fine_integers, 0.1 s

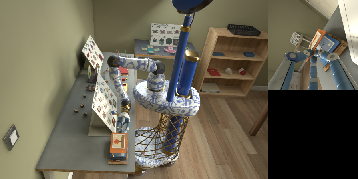R 231 447 83, -9 98 -16, 3 -16 -99, 0, tips 0 -8 146, 6 4 145, -5 4 146. Base. Camera 67 1292 1060, 10 -80 -59, -98 -17 7
23092,44711,8281,-17315,-920,554,0,0,-846,14597,566,367,14529,-489,368,14567,0,0,0

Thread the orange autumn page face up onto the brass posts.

22768,45948,7761,-17243,-882,589,1975,0,1223,13308,-1716,-986,12632,1873,-1097,12574,1,-1,0
